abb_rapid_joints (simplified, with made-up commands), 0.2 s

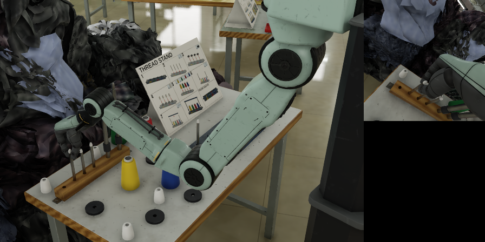R joints -17 24 93 -6 -77 8, 714 194 902, 8 1 -100, 99 14 8, 0, tips 20 43 148, 23 66 150, 8 52 81, -13 49 72. Torso joints 638. Camera -336 761 1695, 60 -62 -51, -72 -69 -1
MoveAbsJ [-17.2,24.2,93.4,-6.1,-76.5,8.3], v10, fine, tool0;
g_MoveTo 0.0;
Set_thumb [19.6,43.4,148.3];
Set_index [22.5,66.5,150.3];
Set_middle [8.3,51.9,81.0];
Set_ring [-13.4,48.7,72.2];
Set_torso [637.9];

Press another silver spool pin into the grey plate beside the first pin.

MoveAbsJ [-16.2,24.2,97.8,-5.7,-80.8,7.4], v150, fine, tool0;
Set_thumb [21.5,56.9,143.8];
Set_index [24.2,54.0,145.9];
Set_middle [8.3,51.9,77.0];
Set_ring [-13.4,49.7,69.2];
